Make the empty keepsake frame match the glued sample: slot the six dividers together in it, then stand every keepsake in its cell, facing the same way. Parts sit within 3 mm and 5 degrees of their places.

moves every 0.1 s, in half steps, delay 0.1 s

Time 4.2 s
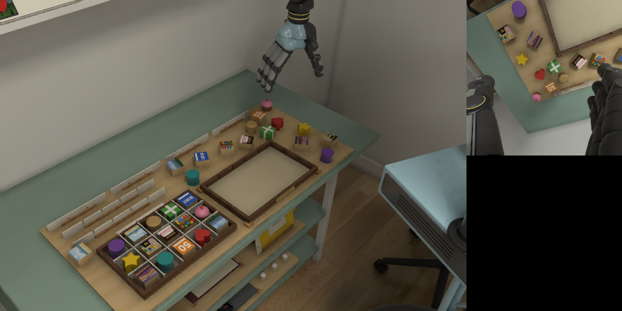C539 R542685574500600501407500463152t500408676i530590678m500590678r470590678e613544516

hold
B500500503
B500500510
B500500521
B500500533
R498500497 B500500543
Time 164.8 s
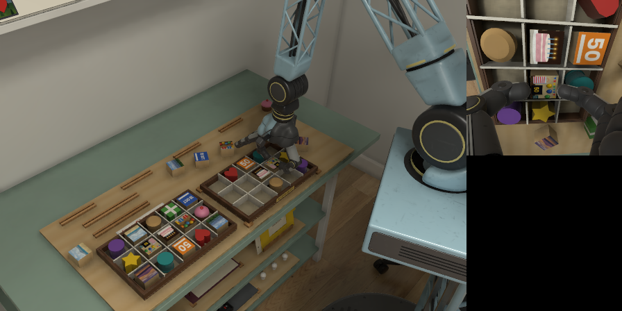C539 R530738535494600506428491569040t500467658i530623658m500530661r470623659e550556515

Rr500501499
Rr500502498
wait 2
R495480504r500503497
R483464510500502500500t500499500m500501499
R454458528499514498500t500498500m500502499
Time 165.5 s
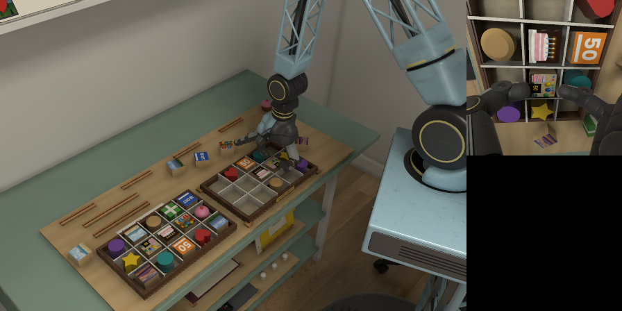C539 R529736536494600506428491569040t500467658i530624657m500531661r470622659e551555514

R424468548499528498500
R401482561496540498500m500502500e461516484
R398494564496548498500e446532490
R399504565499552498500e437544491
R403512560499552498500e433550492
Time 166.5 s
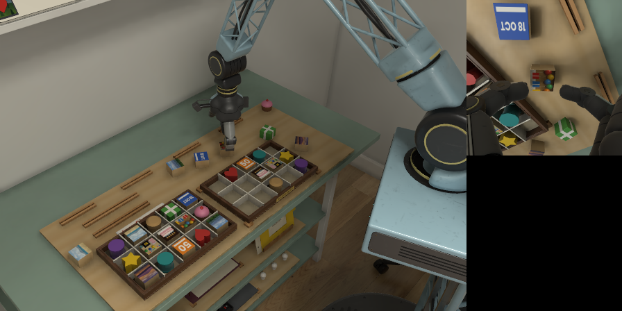C539 R493734558500600504483496598044t500465658i530624657m500533660r470622659e532566508

hold
R500512497
R500526497
R500532497
R500526500
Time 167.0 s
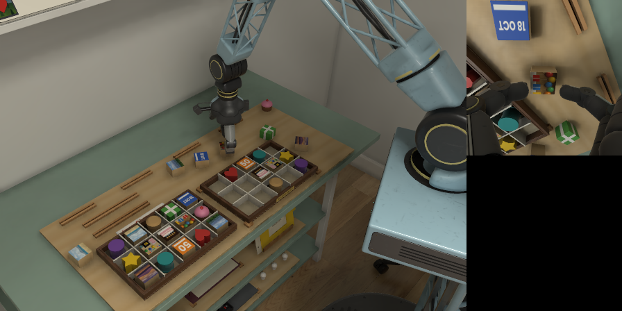C539 R493737558499600504483496598044t500465658i530624657m500533660r470622659e531568509

R502514499
hold
hold
Rt500503500m500499500r500502498
Rt500507500m500495500
Rm500492500
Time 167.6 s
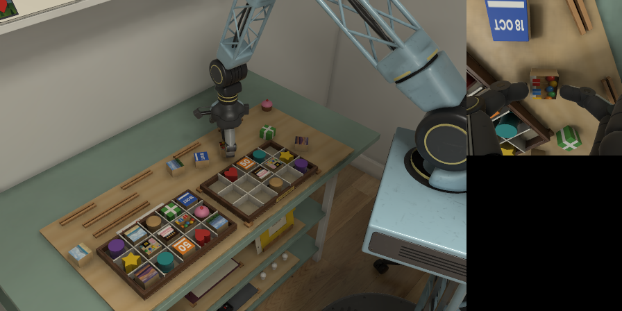C539 R494740558499600504483496598044t500466658i530624657m500533660r470622659e530570510

Rm500495500r500503497
Rt500500501m500499500
Rt500500499i500499500m500498499r500503498
Rt500501499i500496504m500496499r500499501
R500500500i500493506r500496503
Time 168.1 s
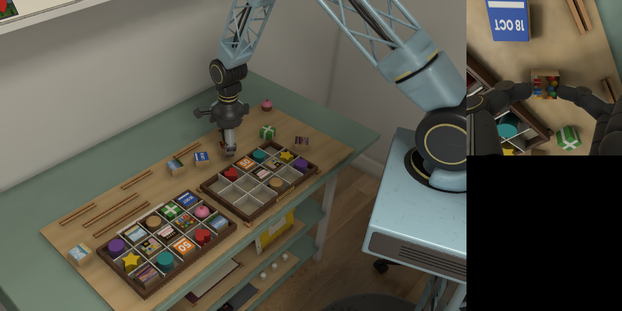C539 R494740558499600504483496598034t500470658i530624658m500528660r470621660e530570510

R500496500t500502499i500492506m500496499r500493506
R500492500i500492506m500496499r500493505
R500488500t500503499i500493505r500493505
Ri500492505r500496503
R500496500i500492505m500495498r500494504
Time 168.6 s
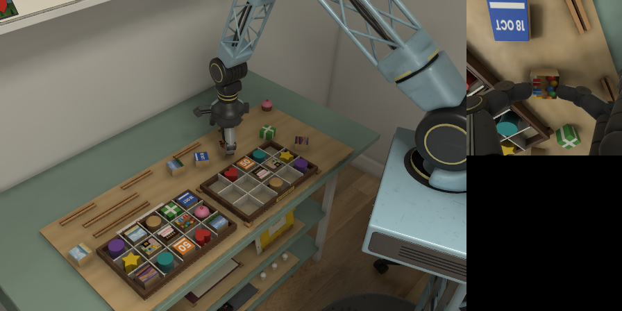C539 R494738558499600504483496598034t500470658i530614666m500528660r470613666e531569510

hold
Ri500495503r500497502
R500496500r500498501
R500480500t500502499i500499501m500496499
R501460494i500502499m500497499r500500499
